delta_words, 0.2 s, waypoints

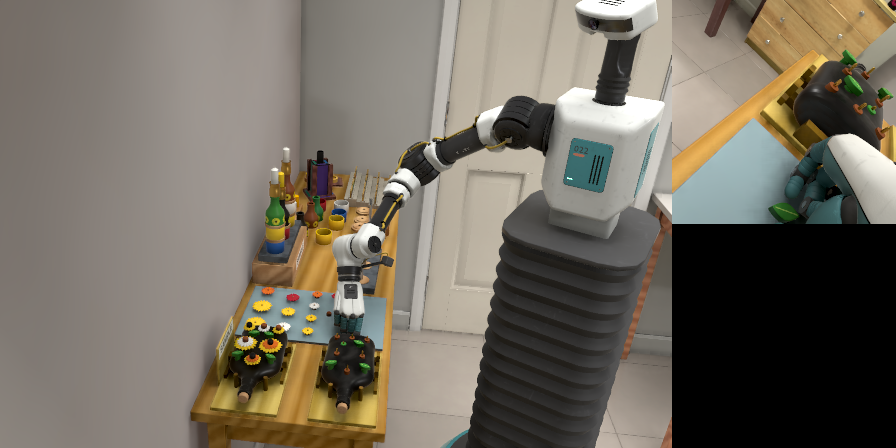R 83 982 1334, 0 100 0, 4 0 -100, 12, tips 18 28 107, 17 66 108, 7 43 74, -9 40 65, -21 39 60. Base. Camera 977, 2 45 89, 100 -4 0

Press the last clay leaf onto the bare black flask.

R down 1 away 1 tipaway 0 close 1t500502500i500498501m500500500r500500500l500500500 B499500500
